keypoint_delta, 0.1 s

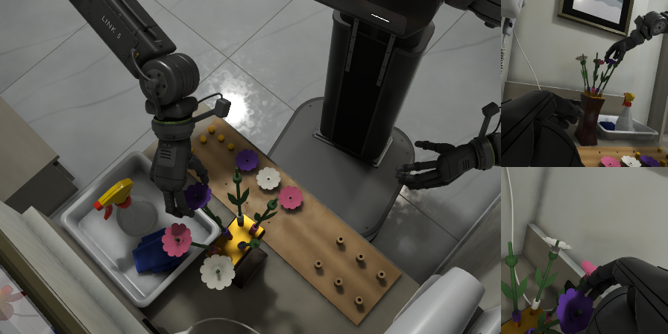R -144 826 294, 24 95 -20, -37 -10 -92, 51, tips 14 9 105, 18 72 105, 3 72 106, -8 34 55, -18 33 50. L 254 987 419, -82 47 33, 53 40 75, 81, tips 13 11 103, 17 -89 104, 3 -90 106, -11 -90 102, -24 -88 86. Base. Camera 1912, -6 92 38, 100 6 0

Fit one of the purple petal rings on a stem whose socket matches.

R492477510502501507497500494t500496500i500505500m500505500r500500499l500500500 Lt500501500i500500500m500500500l500500500 B500500500
